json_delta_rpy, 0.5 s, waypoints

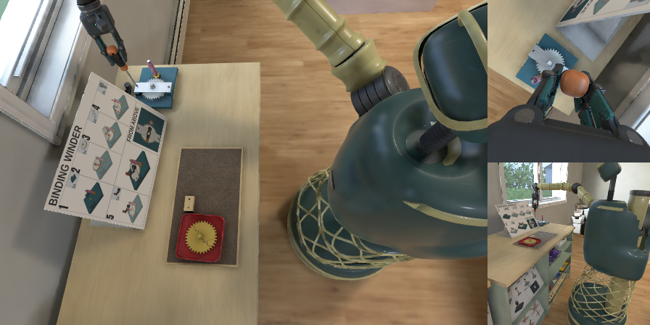R 895 -403 954, -8 29 -95, 94 33 2, 31. Base. Camera 395 270 1668, 8 -37 -93, -100 -2 -8

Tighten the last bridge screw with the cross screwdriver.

{"arm": {"position": {"x": -9.8, "y": 2.1, "z": -7.2}, "rotation": {"roll": -0.3, "pitch": 0.3, "yaw": -57.0}, "grip": 0.20}}
